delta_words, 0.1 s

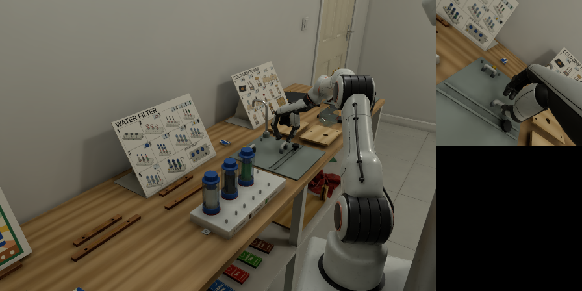R 293 659 1422, -6 100 3, -83 -6 55, 25, tips 21 43 177, 34 89 178, 9 89 178, -14 57 94, -30 55 85. Base. Camera 1517, 0 44 90, 100 0 0

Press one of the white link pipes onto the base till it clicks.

R right 0 tipaway 0 close 1i500499501m500500500r500500500l501500500 B500500500
